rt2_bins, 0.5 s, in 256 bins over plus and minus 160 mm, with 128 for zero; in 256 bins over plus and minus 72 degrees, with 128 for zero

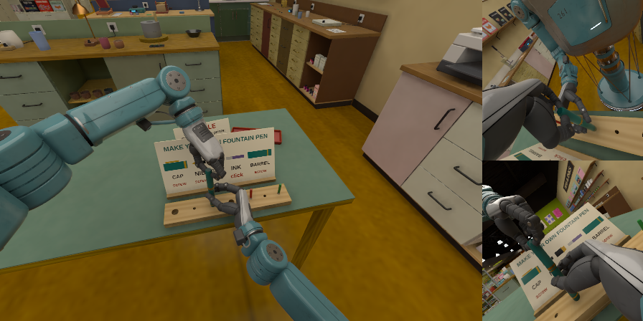R 491 36 81, 52 85 -10, 86 -51 10, 9, tips 17 36 125, 22 62 126, 5 60 129. L 496 34 150, 0 0 -100, 69 72 0, 5, tips 18 -33 106, 18 -60 108, 7 -45 63. Base. Head -6 43. Camera 146 -8 521, 73 -7 -68, -10 -99 0

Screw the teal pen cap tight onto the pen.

0 128 128 128 128 128 128 255 128 128 128 128 128 128 128 128 128 127 128 129 128 129 104 255 128 128 128 128 128 128 128 128 128 128 128 128 128 128
